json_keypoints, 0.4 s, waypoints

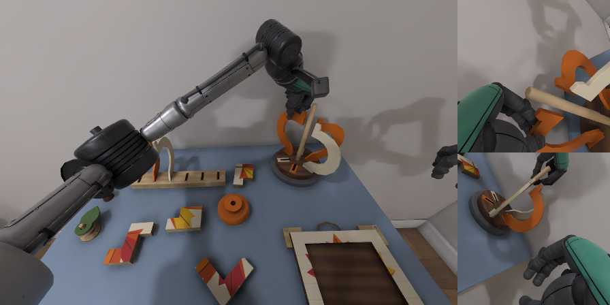R 472 -339 146, 33 0 -94, 67 71 23, 19, tips 15 30 124, 24 64 126, 6 64 125, -10 40 66, -21 39 59. L 640 -59 166, 23 13 -96, -61 79 -4, 0, tips 15 -41 124, 23 -55 125, 6 -55 125, -10 -43 56, -22 -42 51. Base. Head 12 28. Camera 200 19 411, 72 18 -67, 20 -98 -5
{"right": {"points": [432.8, -339.3, 259.0, 459.3, -352.8, 141.1, 485.3, -325.1, 150.3], "thumb": [14.8, 29.9, 124.1], "index": [23.6, 64.2, 125.6], "middle": [5.9, 63.9, 125.4], "ring": [-9.8, 40.1, 66.1], "little": [-21.4, 38.7, 59.2]}, "left": {"points": [611.9, -74.5, 281.2, 633.9, -51.3, 165.1, 646.1, -67.1, 166.0], "thumb": [15.3, -41.1, 123.6], "index": [23.3, -55.5, 124.9], "middle": [6.4, -54.7, 124.9], "ring": [-9.8, -42.6, 55.9], "little": [-21.6, -41.5, 51.2]}, "base": [0.0, 0.0, 0.000], "head": [0.209, 0.490]}

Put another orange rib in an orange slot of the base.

{"right": {"points": [433.0, -339.3, 259.0, 459.4, -352.7, 141.1, 485.4, -325.1, 150.2], "thumb": [14.7, 30.0, 124.1], "index": [23.5, 64.2, 125.6], "middle": [5.9, 63.6, 125.4], "ring": [-9.9, 40.4, 65.6], "little": [-21.1, 38.6, 59.2]}, "left": {"points": [612.1, -74.6, 270.7, 634.1, -51.3, 154.6, 646.3, -67.1, 155.5], "thumb": [15.6, -47.0, 121.1], "index": [22.7, -52.4, 123.4], "middle": [5.9, -51.7, 123.4], "ring": [-10.0, -42.4, 55.9], "little": [-21.0, -40.7, 52.0]}, "base": [-0.2, 0.1, 0.000]}
